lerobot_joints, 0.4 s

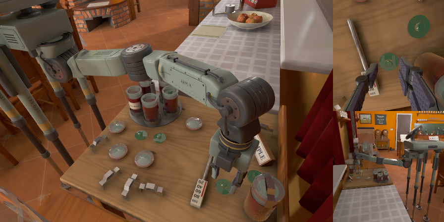R joints -5 100 89 39 -95 -98 70, 896 -181 51, 0 0 -100, 97 -25 0, 40. Torso joints 542. Base. Camera 888 -457 504, -34 67 -66, 91 40 -7
{"j1.pos": -4.5, "j2.pos": 99.8, "j3.pos": 89.0, "j4.pos": 38.6, "j5.pos": -95.4, "j6.pos": -98.1, "j7.pos": 69.8, "grip.pos": 33, "t1.pos": 541.5, "forward.pos": 0.0, "left.pos": 0.0, "turn_left.pos": 0.0}

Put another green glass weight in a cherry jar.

{"j1.pos": -4.7, "j2.pos": 98.7, "j3.pos": 88.9, "j4.pos": 39.1, "j5.pos": -94.7, "j6.pos": -97.2, "j7.pos": 69.6, "grip.pos": 22, "t1.pos": 541.5, "forward.pos": -0.2, "left.pos": 0.0, "turn_left.pos": 0.0}
